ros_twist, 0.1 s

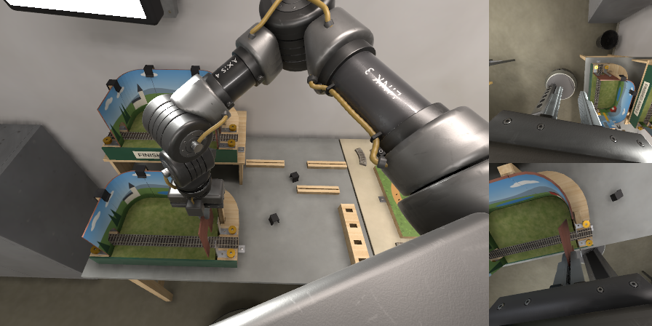R 398 -20 237, -1 0 -100, -37 -93 1, 3. L 331 401 497, 0 -1 -100, 82 -57 0, 31. Base. Head -20 52. Camera 121 -24 768, 58 -21 -79, -34 -94 0

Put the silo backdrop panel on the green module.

right_twist: {linear: {x: -0.014, y: -0.035, z: -0.059}, angular: {x: 0.00, y: 0.00, z: 0.00}}
right_gripper: {position: 0.000}
left_twist: {linear: {x: 0.000, y: 0.000, z: 0.000}, angular: {x: 0.00, y: 0.00, z: 0.00}}
left_gripper: {position: 0.031}
cmd_vel: {linear: {x: 0.000, y: 0.000}, angular: {z: 0.00}}
head: {pan: 0.00, tilt: 0.00}
